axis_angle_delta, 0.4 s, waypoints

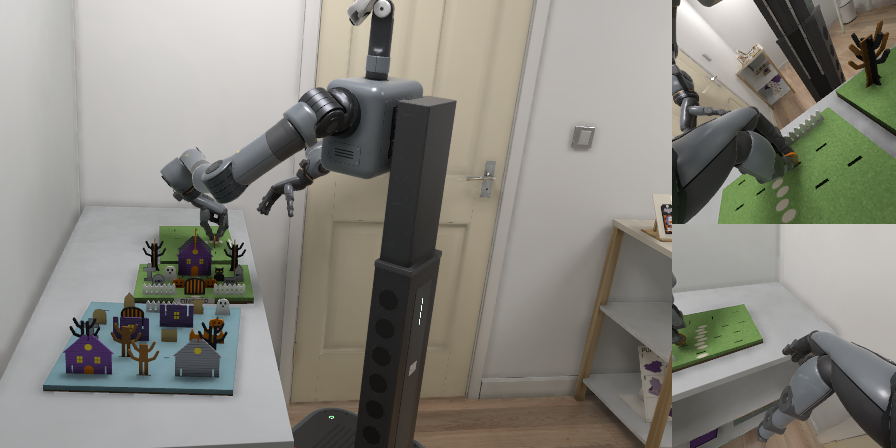R 431 -110 77, -10 52 -85, 99 2 -10, 96, tips 17 -13 122, 29 106 123, 6 107 125, -18 107 121. L 454 167 54, -5 -5 -100, 72 70 -7, 0, tips 17 -39 123, 24 -52 125, 6 -52 124, -14 -42 56. Base. Camera -810 1639 764, 47 -82 -32, -85 -52 9

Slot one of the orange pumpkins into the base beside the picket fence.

right position: 0.0 0.0 0.0; rotation: -0.77 -0.44 -0.46 0.1; thumb: 0.0 0.0 0.0
left position: -0.1 0.0 -0.9; rotation: 0.83 0.22 0.51 0.5; thumb: 0.4 -2.6 -1.2; index: -0.1 1.6 -0.7; middle: 0.0 1.2 -0.7; ring: 0.0 0.0 0.0
base: 0.0 0.0 0.0
